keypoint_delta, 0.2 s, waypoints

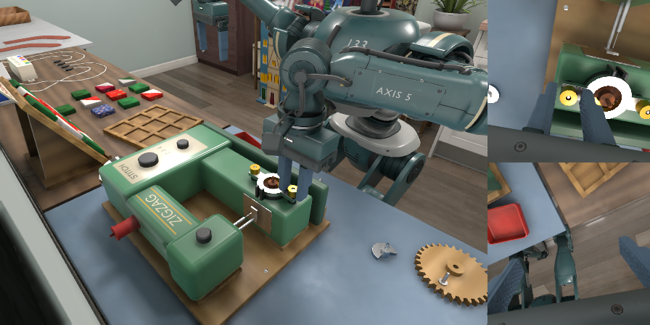R -87 235 855, 0 100 0, -53 0 85, 110. L 80 340 397, 0 100 0, -69 0 73, 27. Base. Camera 471, -1 58 81, 100 1 0

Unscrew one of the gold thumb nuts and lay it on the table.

R500500500 L500500500516499480484499521 B500500500
